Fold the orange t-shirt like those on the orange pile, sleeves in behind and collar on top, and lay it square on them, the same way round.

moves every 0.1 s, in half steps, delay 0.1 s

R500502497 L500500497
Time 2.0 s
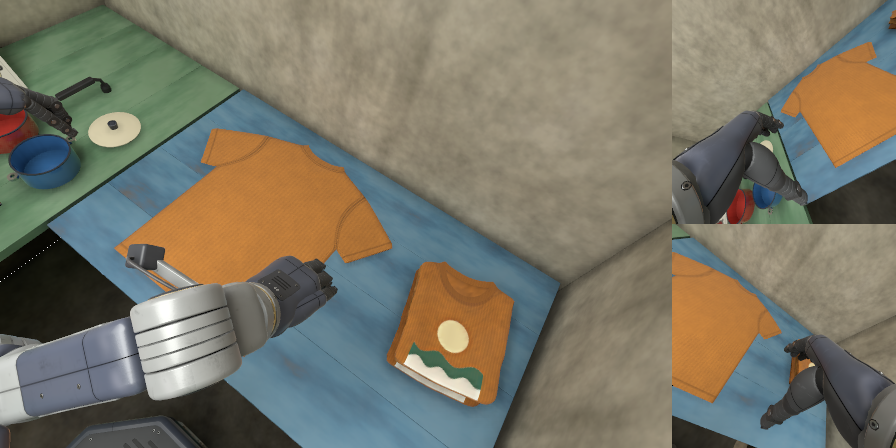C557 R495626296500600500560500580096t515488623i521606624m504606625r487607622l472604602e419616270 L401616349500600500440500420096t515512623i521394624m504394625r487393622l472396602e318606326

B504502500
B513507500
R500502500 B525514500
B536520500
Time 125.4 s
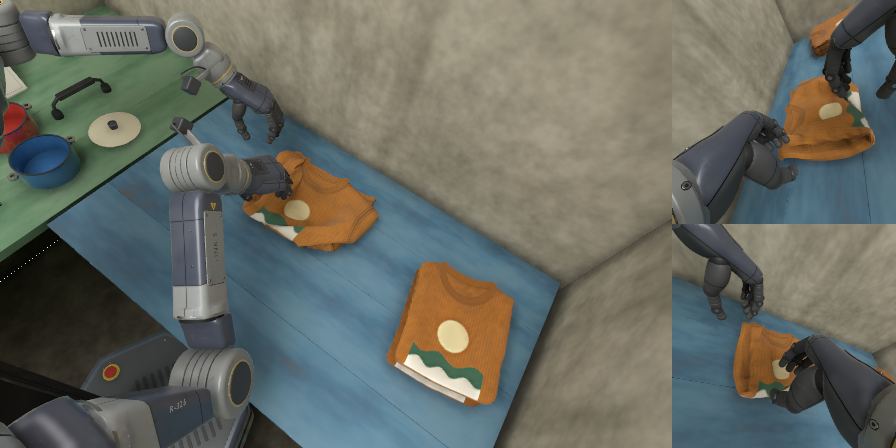C557 R480657367493598516576495565036t515522625i521572625m504572625r488573621l472575610e473650276 L474658406505599489400505502036t515479625i521428626m504428625r487427621l473425609e369607403

R539502482499466498500 L496498482498476501500
R541502484497468500500 L499496483500478503500e495480504
R540502487496470498500 L499498483501478502500e501480504
R541500488498470497500 L501498482500480500500e500486503
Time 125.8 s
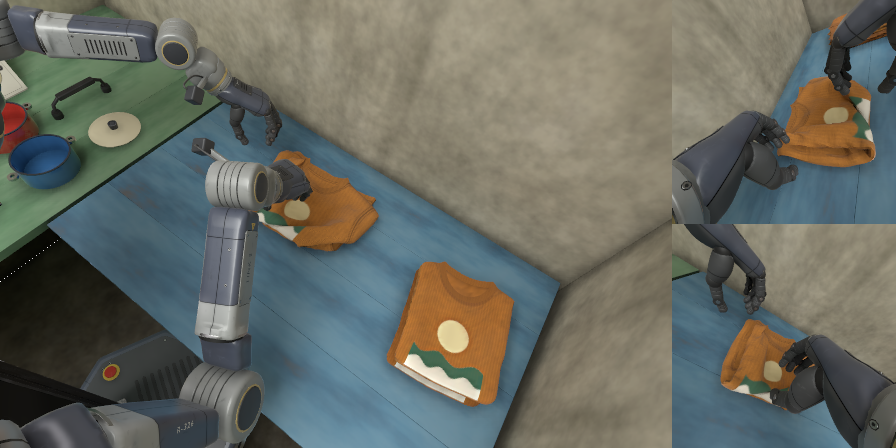C557 R489657364490599512557496582036t515522625i521572625m504572625r488573621l472575610e477650270 L474657403506599490401504485036t515479625i521428626m504428625r487427621l473425609e367604403

R540500487498470497500 L499500483498480501500
R539500488499472498500 L501500484500480503500
R535502490499474498500 L501500484500482503500
R534502491499476498500 L501500484500484500500
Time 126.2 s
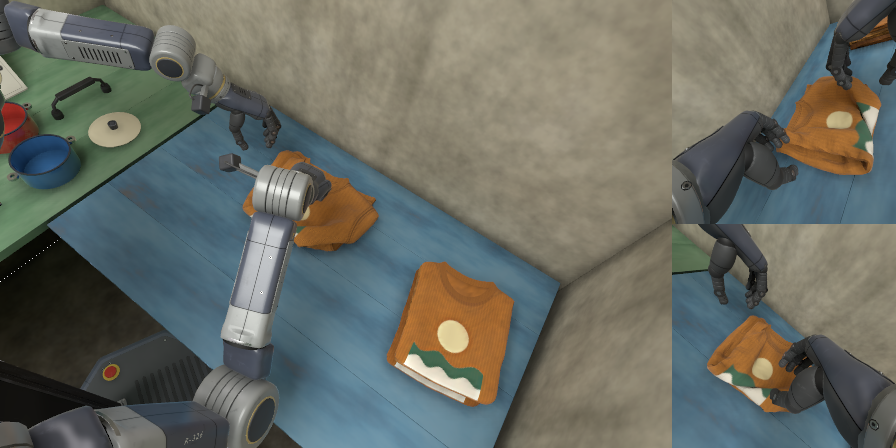C557 R498657361490599508537496593036t515522625i521572625m504572625r488573621l472575610e482649268 L474657399506599491405503470036t515479625i521428626m504428625r487427621l473425609e368602403

R532500493499478498500e528482496 L501500484500484500500
R529500492499482498500 L500500487500486500500
R524500492499484498500 L500500490500488500500
R511502494 L499500493
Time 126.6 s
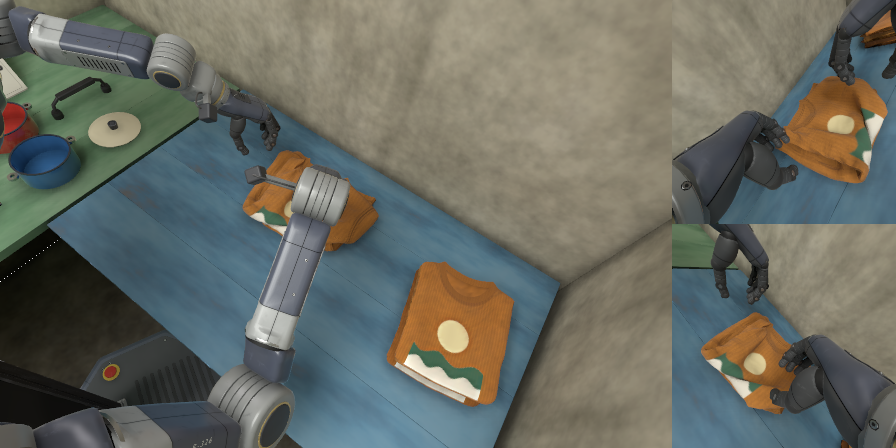C557 R504657360490599505523497597036t515522625i521572625m504572625r488573621l472575610e488645267 L474657397507599491409503459036t515479625i521428626m504428625r487427621l473425609e369604404

hold
R499502498500500500500
hold
hold
R500500497 L500500497 B500500501
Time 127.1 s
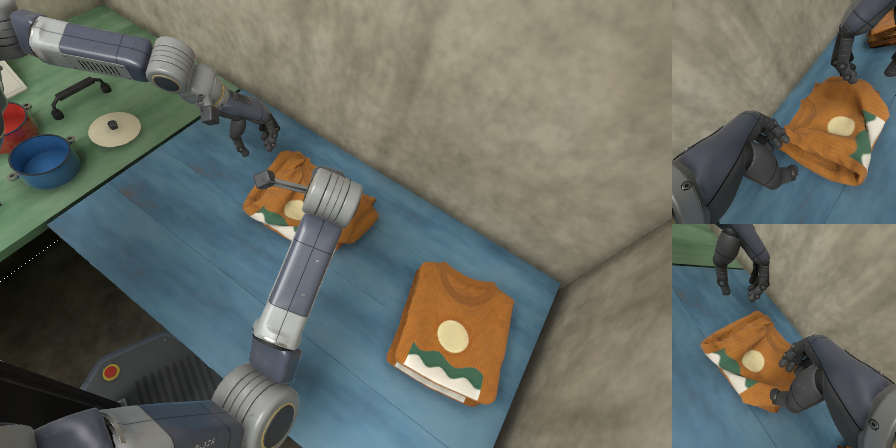C557 R507657360490599504517498599036t515522625i521572625m504572625r488573621l472575610e489644267 L474657396507599491410503456036t515479625i521428626m504428625r487427621l473425609e369604404

R501500494 L503500498 B500499503
R502500493500502500500 L505502496500502500500 B501498505
R502502493500504500500 L506502495500504500500 B501497507
R504502492500504500500 L508500494500504500500 B501496509
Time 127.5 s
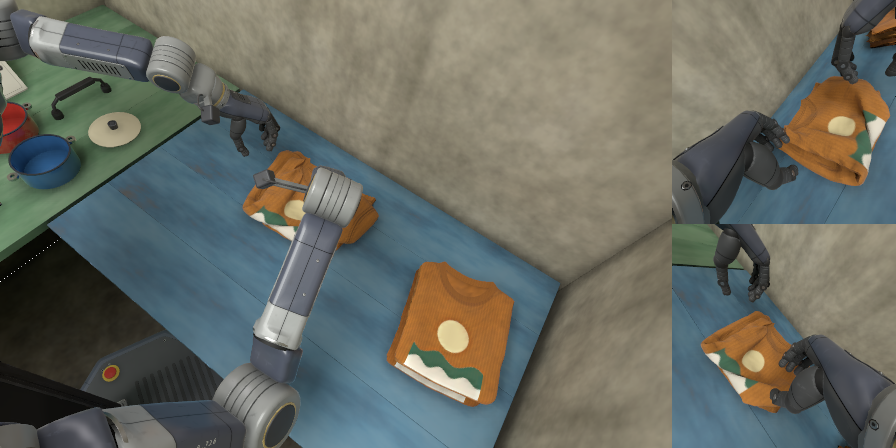C557 R507657360490599504517498599036t515522625i521572625m504572625r488573621l472575610e489645267 L474657396507599491410503456036t515479625i521428626m504428625r487427621l473425609e369604403

R504502489500504500500 L509500495500504500500 B501495510
R505500486500506500500 L511500494501504502500 B501494512
R505500486500506500500 L515500493500506500500e516492508 B501493514
R507500487500506500500 L515502493500506500500e516492508 B502493516
